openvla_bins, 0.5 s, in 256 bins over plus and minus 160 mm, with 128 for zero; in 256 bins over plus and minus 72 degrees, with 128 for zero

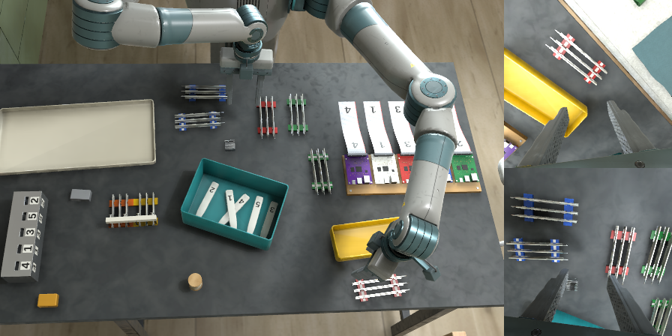R -23 -186 1452, -6 56 83, 100 4 5, 64. L 268 224 1274, -18 35 92, -55 74 -39, 64. Base. Camera 1349, 6 -43 -90

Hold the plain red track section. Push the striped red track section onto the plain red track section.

169 140 158 125 127 125 127 154 161 148 132 101 78 127 128 128 128
